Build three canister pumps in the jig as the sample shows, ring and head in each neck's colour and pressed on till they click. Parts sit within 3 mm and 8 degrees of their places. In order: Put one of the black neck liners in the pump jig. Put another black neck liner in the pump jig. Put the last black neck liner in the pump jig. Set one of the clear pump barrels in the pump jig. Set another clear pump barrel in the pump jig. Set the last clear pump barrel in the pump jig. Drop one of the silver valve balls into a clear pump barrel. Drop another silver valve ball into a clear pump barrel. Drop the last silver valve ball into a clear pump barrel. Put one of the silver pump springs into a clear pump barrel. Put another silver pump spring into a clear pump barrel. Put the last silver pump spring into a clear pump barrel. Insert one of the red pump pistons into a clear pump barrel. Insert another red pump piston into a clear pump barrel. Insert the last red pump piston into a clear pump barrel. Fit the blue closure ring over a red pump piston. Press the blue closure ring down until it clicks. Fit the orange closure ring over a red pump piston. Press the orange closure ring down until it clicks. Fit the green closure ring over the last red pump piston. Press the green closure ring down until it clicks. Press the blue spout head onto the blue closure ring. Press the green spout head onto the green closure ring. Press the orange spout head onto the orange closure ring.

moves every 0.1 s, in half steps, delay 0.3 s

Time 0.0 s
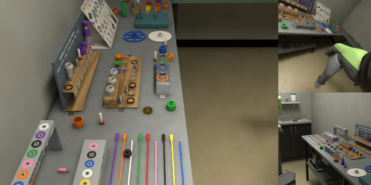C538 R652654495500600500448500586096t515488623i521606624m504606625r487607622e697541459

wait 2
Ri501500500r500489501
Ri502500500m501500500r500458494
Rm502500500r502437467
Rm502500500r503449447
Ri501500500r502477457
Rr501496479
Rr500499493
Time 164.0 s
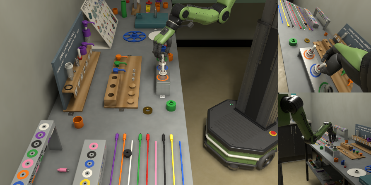C538 R525674550497600498417497444018t515530624i524563625m506564625r490541565e603645606

hold
hold
R502486519500506500500t500499500i500502500m501501500
R505476541500512500500
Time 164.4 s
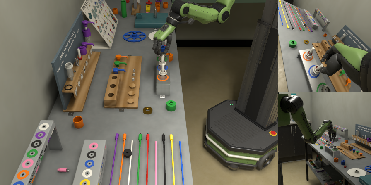C538 R525670550497600498417497444018t515530624i524563625m506564625r490540566e602645606

R510486572500520500500
R514508595501526497500t500499500
R514524605501530497500
R512530606502530499500
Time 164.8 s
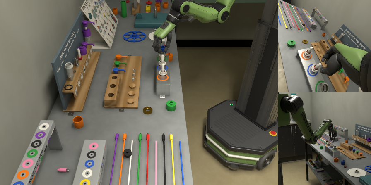C538 R525668552497600498416497446019t515530624i524564625m506564625r490540566e602646608

R511532604502532499500
R512530606502534499500
R512530606500534500500
R514530605500534500500
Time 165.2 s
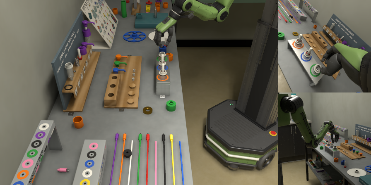C538 R528670571498600499407497462021t515529624i524565625m507565625r490540566e606651624

R513530604501536497500
R511530604501536497500
R512530600502536499500
R512526595500536500500
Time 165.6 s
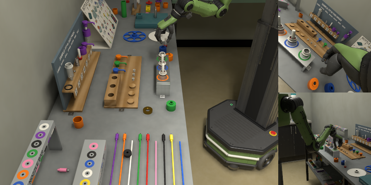C538 R530676593498600499401498485021t515529624i524565625m507565625r490540566e611652643

R510524592500538500500
R510524585501538497500
R509522579501536497500
R508520573500536500500
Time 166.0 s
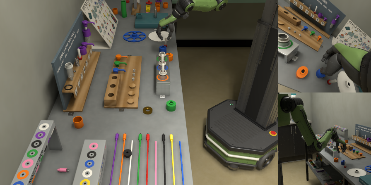C538 R533683616499600500401499514021t515529624i524565625m507565625r490540566e614648661

R506518563500534500500
R506514552500530500500
R505506531502518499500
R503502512
